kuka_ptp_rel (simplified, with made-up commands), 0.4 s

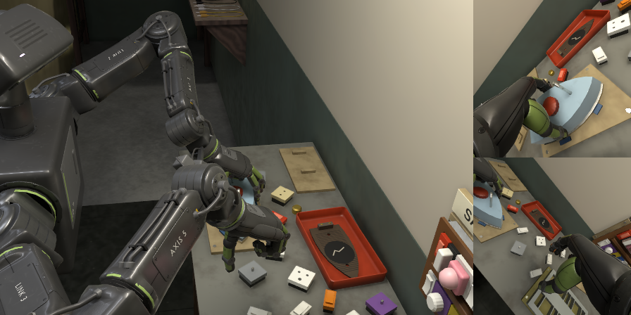R joints 124 69 -103 126 88 -69 40, 418 -225 153, 0 0 -100, 94 34 0, 68, tips 15 5 125, 24 88 126, 6 88 126, -10 40 66, -21 39 59. L joints 116 26 -113 123 65 -77 99, 439 70 56, 3 10 -99, -100 1 -2, 86, tips 15 4 124, 23 -96 125, 6 -98 125, -10 -43 56, -22 -42 51. Torso joints 270. Base. Camera 271 -856 782, 15 82 -55, 99 -16 3

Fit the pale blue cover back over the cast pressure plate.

R: GRIP(68.2)
L: PTP_REL {A1 -0.57, A2 -0.20, A3 -0.31, A4 0.06, A5 -0.76, A6 0.04, A7 0.53}
L: GRIP(71.3)
